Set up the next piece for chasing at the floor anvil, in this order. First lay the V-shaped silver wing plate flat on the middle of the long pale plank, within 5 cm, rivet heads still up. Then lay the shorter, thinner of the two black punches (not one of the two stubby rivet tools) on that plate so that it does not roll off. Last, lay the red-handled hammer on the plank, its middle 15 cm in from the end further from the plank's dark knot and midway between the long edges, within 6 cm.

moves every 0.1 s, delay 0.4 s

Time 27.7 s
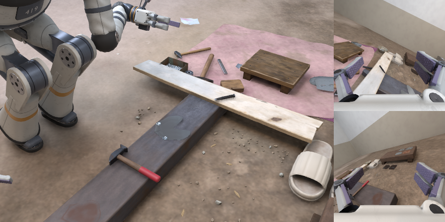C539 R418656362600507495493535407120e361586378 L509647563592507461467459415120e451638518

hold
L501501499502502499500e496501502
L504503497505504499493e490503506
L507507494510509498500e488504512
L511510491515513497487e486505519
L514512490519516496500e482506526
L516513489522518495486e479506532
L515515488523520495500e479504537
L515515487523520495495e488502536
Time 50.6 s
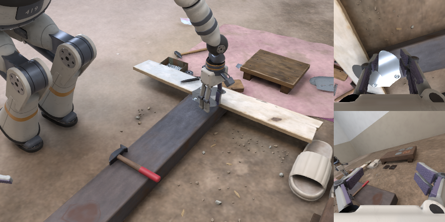C539 R418656362600507495493535407120e361586378 L543695510500600500417500444054e505582504

L502521503
L500515501500501499513
L500507499
L500503499
hold
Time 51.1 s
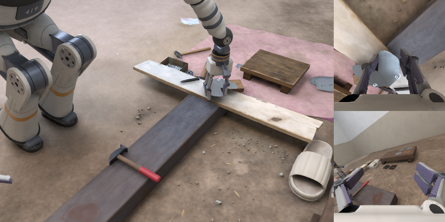C539 R418656362600507495493535407120e361586378 L549700528499600500402500478054e509590519

hold
hold
hold
hold
L500492500
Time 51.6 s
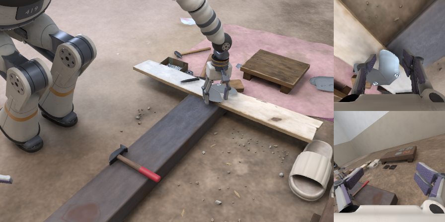C539 R418656362600507495493535407120e361586378 L549704529500600500402500479067e507594520

L500484501500498500497
L497478505499493499500e510469501
L492478510498486499495
L487484514497479498500
L485491517497474498500
L484496520497471498497
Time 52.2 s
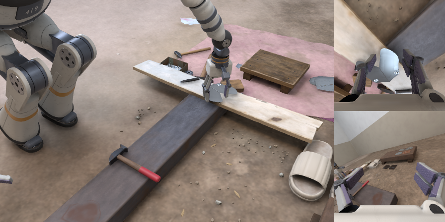C539 R418656362600507495493535407120e361586378 L549701529501600500402501479067e509591519

L484496520497471498493
L483496521497471497500
L484496521497471497497
L483496520497471497500
L483497520497472498497
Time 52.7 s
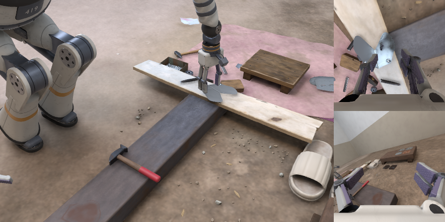C539 R418656362600507495493535407120e361586378 L544695536506600497416503445059e513577526

L482497520496472498500e481501580
L484496520496472497497e475507572
L484496521496471496500e471509563
L485496520497471497496e471508550
L484497521497471497500e473508539
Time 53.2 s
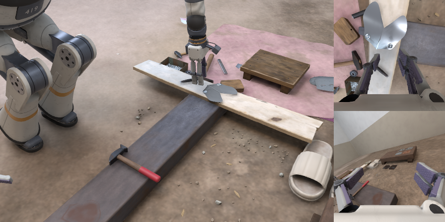C539 R418656362600507495493535407120e361586378 L535693546513599497454503411049e513570552

L485498521497472497500e476507530
L489506519497476497500
L494515515497481498500
L498520508498488499500
L501518504
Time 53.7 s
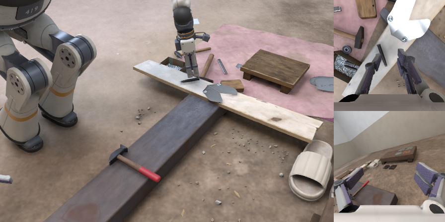C539 R418656362600507495493535407120e361586378 L527690557520598500508499400042e499573581

L502511500
hold
L500500500
hold
hold
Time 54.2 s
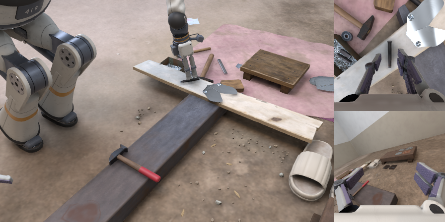C539 R418656362600507495493535407120e361586378 L525698563523597502531495405042e498578582

L502505500
L503511499
L504514499500501500500
L504513498
L503508499
hold
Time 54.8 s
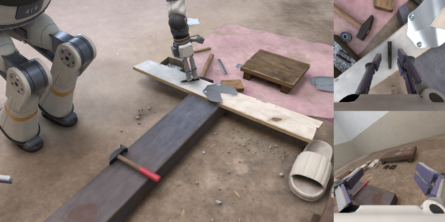C539 R418656362600507495493535407120e361586378 L525699563523597502531495405042e499579581

hold
L500501500500500500460
L500501500500500500460
L500501500500500500460
hold
L499501501501500500465
hold
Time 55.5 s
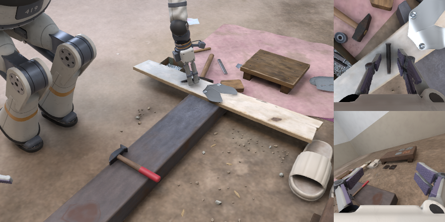C539 R418656362600507495493535407120e361586378 L527704562523597502530495405042e501583577

hold
hold
hold
hold
L500494501
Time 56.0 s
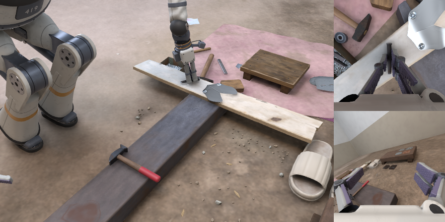C539 R418656362600507495493535407120e361586378 L527704562523597502530495405010e501583577

L502487499
L512483492500495500500
L524486484500490500500
L536492477500485500500
R500500500 L543497472500482500500
L545499471501481500500
L542500473501483499500
L531505479500487499500
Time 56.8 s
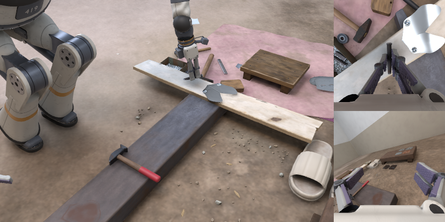C539 R418656362600507495493535407120e361586378 L531698559523597503536495407010e502579576

L518512488500492499500
L508514496
L502512499500499499514
hold
L500502501
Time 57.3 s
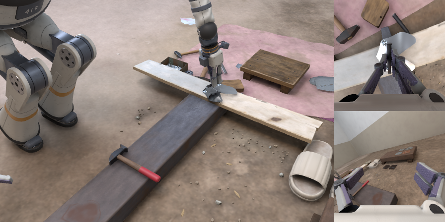C539 R418656362600507495493535407120e361586378 L550698546520597510561495421010e511582555

hold
hold
hold
hold
hold
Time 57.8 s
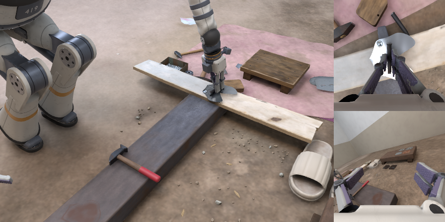C539 R418656362600507495493535407120e361586378 L552703545521597511563495423010e510587551

hold
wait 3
L500492500
L499485498500501501500
L492479490500504501500
L482480480500508501503e504476504
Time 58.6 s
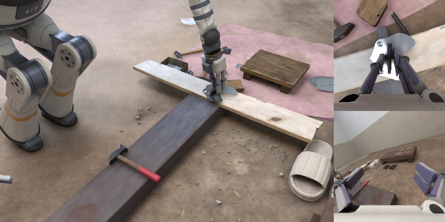C539 R418656362600507495493535407120e361586378 L552703545521597511563495423024e510587551

L472486469500512502500e504481498
L466494462500515503505e503489493
L462499458500516503500e503495488
L461499457500517503500
L461499457499517503500
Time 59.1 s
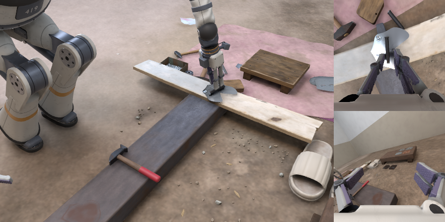C539 R418656362600507495493535407120e361586378 L549696542521597510559495419024e512579553

L461498456499517503505
L462499458500517502500
L462498458500517502500e501504475
L462498458499516503500e500505473
L462498458500516503504e499505470
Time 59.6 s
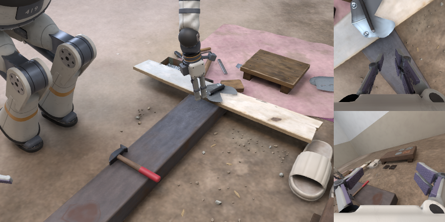C539 R418656362600507495493535407120e361586378 L531694521519598504535497406029e513576547

L462499458500517503500
L461498457500517503500
L462498458499517503500
L462498458499517503504
L462499458499517503500e488505461
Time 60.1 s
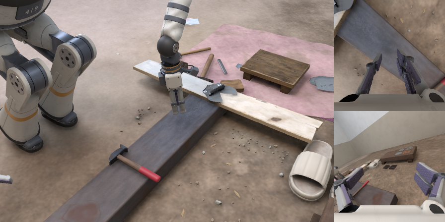C539 R418656362600507495493535407120e361586378 L510693498516599499504498400038e514578534

L461498458500516502500e485505461
L463498458500516502500e483504462
L463497458500517503505e480502461
L462498458499517503500e478503463
L463499459499516502500e477505467
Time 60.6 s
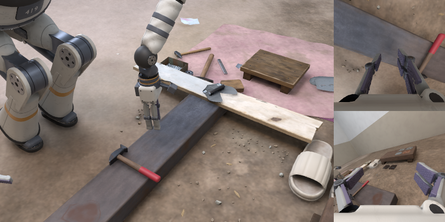C539 R418657362600507495493535407120e361586378 L491692477510599494474497403042e510580514

L469508465499513502500
L478516473499510502500
L489520485499505501500
L497519493
L501512499
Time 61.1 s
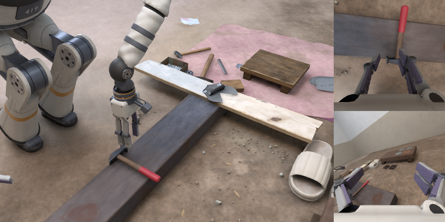C539 R418656362600507495493535407120e361586378 L472691456505600493448496414047e499582495

hold
hold
hold
hold
L501505500500501500500
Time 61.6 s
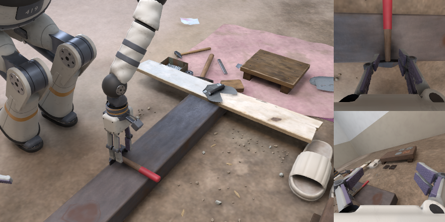C539 R418656362600507495493535407120e361586378 L468699450503600492443495418047e492589489

L502511500
L502515499
L502516499
L502515499
L502513500
L501508500500501500500
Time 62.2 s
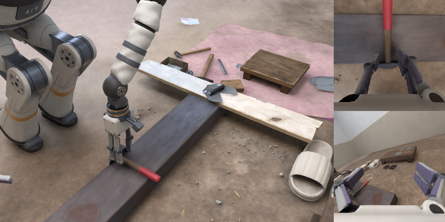C539 R418656362600507495493535407120e361586378 L468700450503600492442495418047e491591489

hold
hold
L500500500499500500460
L500500500499500500460
L500500500500500500460
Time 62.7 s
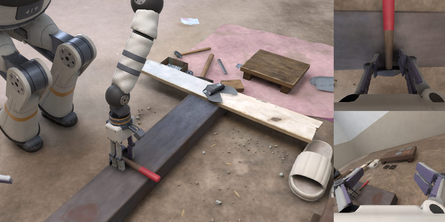C539 R418656362600507495493535407120e361586378 L469708450502600492442495419047e489596489

hold
hold
L500501499499500500460
L500501500499500500477
L500500500
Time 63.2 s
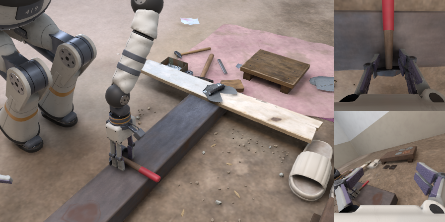C539 R418656362600507495493535407120e361586378 L469708450503600492442495419047e489596489

hold
hold
L500500500500500500500
hold
hold
L500492500e505496502
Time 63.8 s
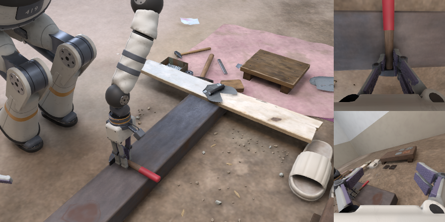C539 R418656362600507495493535407120e361586378 L469708450503600492442495419018e489596489

L500482500
L502468504
L502461512
L507470530e524472517
L510485548e527484529
L512496559e527494537
L511499561e524497539
L512500561e522499544
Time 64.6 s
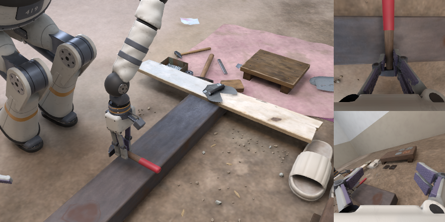C539 R418656362600507495493535407120e361586378 L470699451503600491442494419018e494587490

L512500560e520500548
L512500560
L512500560
L512500560
L512500560
